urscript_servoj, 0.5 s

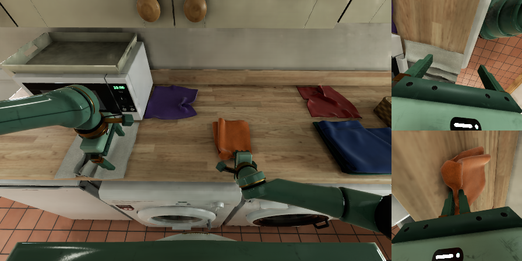R joints 31 40 -81 109 6 -81 22, 428 -164 941, 78 -1 -62, 62 0 78, 11. L joints 79 61 -92 125 100 -95 4, 373 254 1086, 11 -1 -99, -99 1 -11, 108. Torso joints 496. Base. Head 0 52. Camera 100 0 1527, 62 0 -78, 0 -100 0
servoj([0.5498, 0.6957, -1.4063, 1.9109, 0.1095, -1.4158, 0.3840]) # right
rq_move(230) # right
servoj([1.3764, 1.0662, -1.6112, 2.1769, 1.7505, -1.6613, 0.0623]) # left
rq_move(4) # left
set_torso([0.496])
set_base([0.000, 0.000, 0.0000])
set_head([0.0014, 0.9020])

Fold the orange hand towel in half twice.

servoj([0.5321, 0.6954, -1.4123, 1.9079, 0.0775, -1.4145, 0.3992]) # right
rq_move(241) # right
set_base([0.000, 0.000, 0.0001])
